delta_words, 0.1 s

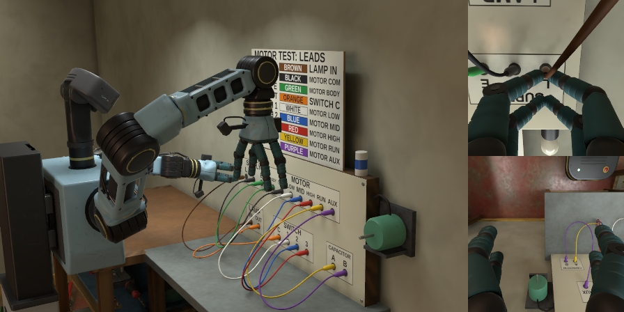R 44 307 1247, 0 100 0, -47 0 88, 112, tips 19 -66 131, 19 66 131, -19 66 131, -19 -66 131. L -14 456 1931, 86 22 45, -46 0 89, 2, tips 18 9 130, 19 -10 130, -19 -7 130, -19 4 130. Base. Camera 691, -1 20 98, 100 3 0

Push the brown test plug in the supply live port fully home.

R right 1 tipaway 0i500500500m500500500r500500500 L right 10 away 6 tipaway 0 close 2t500490496i500516493m500516492r500485492 B500500500
